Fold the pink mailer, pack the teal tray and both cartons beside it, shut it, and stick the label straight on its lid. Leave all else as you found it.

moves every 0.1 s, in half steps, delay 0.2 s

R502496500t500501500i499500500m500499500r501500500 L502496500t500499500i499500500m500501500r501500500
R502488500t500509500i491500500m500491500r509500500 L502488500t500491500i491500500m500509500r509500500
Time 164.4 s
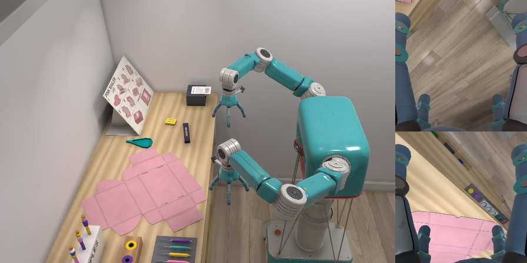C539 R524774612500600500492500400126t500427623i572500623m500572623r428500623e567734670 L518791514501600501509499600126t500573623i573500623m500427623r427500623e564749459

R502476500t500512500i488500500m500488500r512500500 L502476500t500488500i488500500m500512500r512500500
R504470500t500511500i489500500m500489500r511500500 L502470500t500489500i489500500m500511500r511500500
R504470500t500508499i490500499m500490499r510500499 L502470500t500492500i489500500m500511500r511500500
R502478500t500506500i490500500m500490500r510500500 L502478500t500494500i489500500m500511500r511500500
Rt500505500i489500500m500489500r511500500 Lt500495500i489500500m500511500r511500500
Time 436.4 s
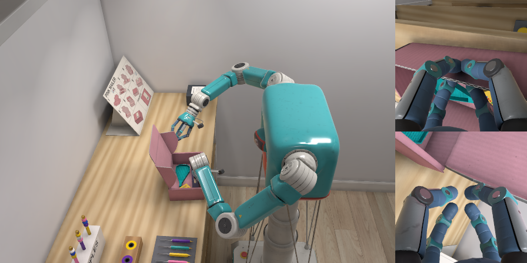C539 R460794600441560446421444525017t500485623i515500623m500515623r485500623e545757678 L491815556505588548562535430003t500508622i507500622m500491623r494500622e517789467

R485498478485532496500
R483500478485530496500
R479502478485532496500
R478504480485532496500
R478506480485530496500i502500500
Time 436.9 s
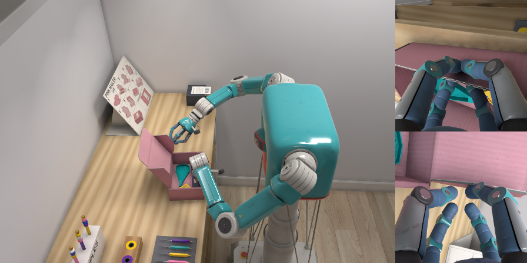C539 R457793593429556458431451553017t500485623i516500624m500515623r485500623e543771670 L491815556505588548562535430003t500508622i507500622m500491623r494500622e517789467

R478510480485530496500e486542453
R478512480486530498500e488540451
R478514482486530498500i501500500 L504532498496502496500
R476516487486528498500i498500500
R472522487490518499500t500498501
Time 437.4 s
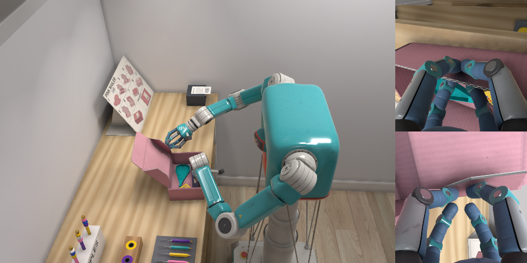C539 R452795588420554472449463577015t500487622i517500624m500515623r485500623e540784657 L491815556505588548562535430003t500508622i507500622m500491623r494500622e516789467

R471526489496508500500
R479518494t500497501
L504534498
hold
R502498502t500497501
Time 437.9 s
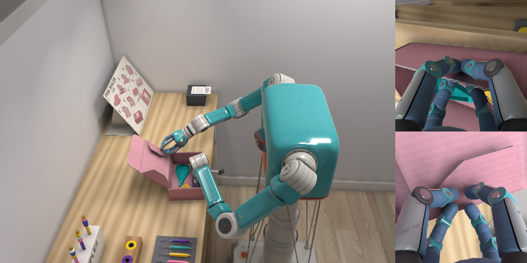C539 R446800585418552478458469585016t500486623i515500624m500515623r486500623e538790648 L491815556504587548562536430003t500508622i507500622m500491623r494500622e517789467

R521486504504496500500t500497502
R541472505506490499500
R545474509508484501500e515480545
R542482511512476501500
R538490516514472500500
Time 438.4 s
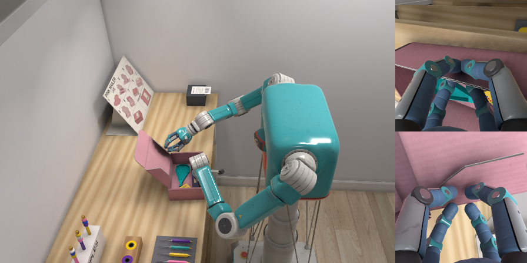C539 R453796586419553476454466582018t500484624i515500624m500515623r486500623e540789651 L491815556504587548562536430003t500508622i507500622m500491623r494500622e517789467

R534492518514468502500t500499500
R532494518515468504500t500501499
R532494518515468504500t500502499
R529496521517468504500
R527496523517468504500
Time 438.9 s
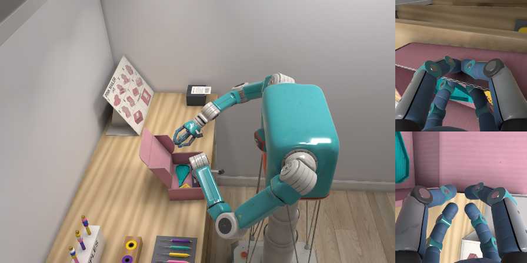C539 R463794590426555462435454560018t500484624i515500624m500515623r486500623e545779666 L491815556504587548562536430003t500508622i507500622m500491623r494500622e517789467

R527496525512470503500
R530494529510472503500
R534492534510474503500
R534492534510478503500
R521494524506488501500
